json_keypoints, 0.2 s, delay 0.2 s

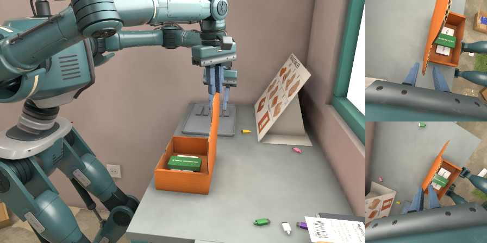R 535 -18 278, 6 1 -100, -73 -68 -5, 13. L 523 149 170, -1 -43 -90, -100 -4 3, 35. Base. Camera 646 -848 519, -22 90 -37, 97 23 -1
{"right": {"points": [528.1, -19.0, 397.5, 547.5, -6.6, 278.6, 523.2, -29.1, 276.9]}, "left": {"points": [523.9, 200.7, 278.3, 495.5, 147.5, 170.9, 550.6, 149.7, 169.4]}, "base": [0.0, 0.0, 0.000]}

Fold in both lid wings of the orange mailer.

{"right": {"points": [503.5, -20.1, 383.5, 522.4, -7.7, 264.5, 498.1, -30.2, 262.9]}, "left": {"points": [523.7, 200.6, 278.5, 499.2, 147.6, 171.0, 546.3, 149.5, 169.7]}, "base": [0.1, 0.0, 0.000]}
